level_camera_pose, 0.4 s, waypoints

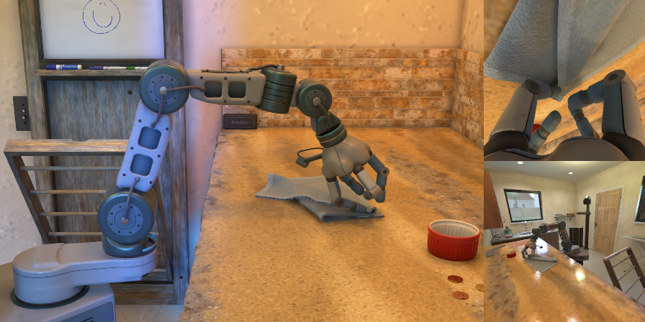R 268 425 1192, 50 86 6, 83 -50 25, 25, tips 0 -21 156, 20 0 125, 0 23 157, -20 0 125. Camera 1526, 0 27 96, 100 0 0
R567606548550586506583450525025t500500500i500500500m500500500r500500500

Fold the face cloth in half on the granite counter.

R567605548550587506583451525033t500494502m500503501
